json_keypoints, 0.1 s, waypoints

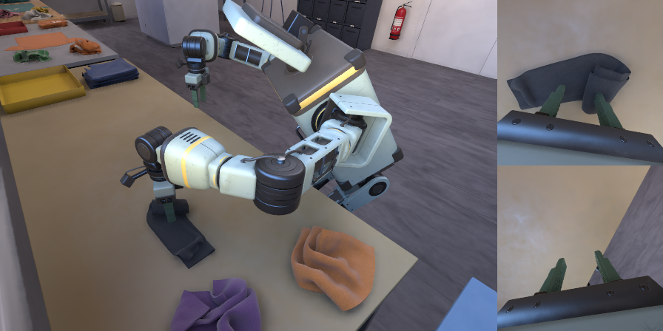R 469 -200 134, 1 0 -100, -45 -89 -1, 54. L 577 298 48, -1 5 -100, 8 -100 -5, 56. Base. Camera 461 872 626, -14 -78 -61, -98 17 0
{"right": {"points": [468.1, -199.8, 254.1, 486.3, -166.7, 134.3, 452.6, -232.9, 133.9]}, "left": {"points": [577.3, 291.5, 168.3, 579.4, 259.9, 46.5, 573.7, 335.6, 50.5]}, "base": [0.0, 0.0, 0.000]}

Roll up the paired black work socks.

{"right": {"points": [468.9, -200.2, 254.6, 486.2, -166.9, 134.7, 452.4, -233.1, 134.5]}, "left": {"points": [577.5, 283.9, 173.0, 579.6, 257.4, 50.0, 573.9, 332.9, 57.1]}, "base": [0.2, -0.1, 0.000]}
